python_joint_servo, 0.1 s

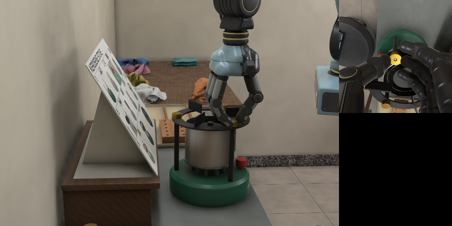R joints -63 23 -7 111 4 46 29, 382 502 1037, 0 0 -100, 91 42 0, 17, tips 0 -21 175, 30 15 177, 0 20 178, -30 16 177. Torso joints 521. Base. Camera 241 1598 1369, 25 -92 -29, -96 -27 0
arm.servo_j([-1.102, 0.407, -0.126, 1.936, 0.073, 0.805, 0.499])
arm.gripper.move(0.017)
arm.move_thumb(0.000, -0.021, 0.175)
arm.move_index(0.030, 0.015, 0.177)
arm.move_middle(0.000, 0.020, 0.178)
arm.move_ring(-0.030, 0.016, 0.177)
torso.move(0.521)
base.move(0.000, 0.000, 0.000)

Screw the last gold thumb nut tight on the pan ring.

arm.servo_j([-1.173, 0.414, -0.212, 1.933, 0.116, 0.809, 0.859])
arm.gripper.move(0.002)
arm.move_thumb(0.000, -0.017, 0.174)
arm.move_index(0.030, 0.016, 0.178)
arm.move_middle(0.000, 0.016, 0.177)
arm.move_ring(-0.030, 0.017, 0.177)
